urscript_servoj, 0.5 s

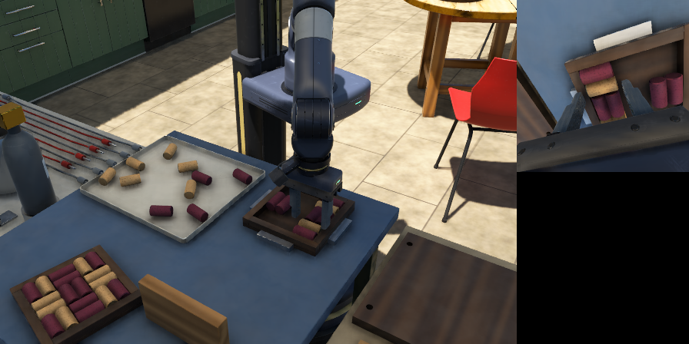R joints 44 57 65 1 58 30, 465 -388 49, 1 1 -100, -96 -27 -1, 58. Torso joints 540. Base. Camera 1019 -954 692, -65 51 -56, 63 77 -3
servoj([0.7686, 1.0013, 1.1281, 0.0119, 1.0119, 0.5218])
rq_move(120)
set_torso([0.540])
set_base([0.000, 0.000, 0.0000])

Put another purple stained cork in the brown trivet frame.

servoj([0.9181, 0.9286, 1.1604, 0.0151, 1.0493, 0.4296])
set_base([0.000, 0.000, 0.0001])
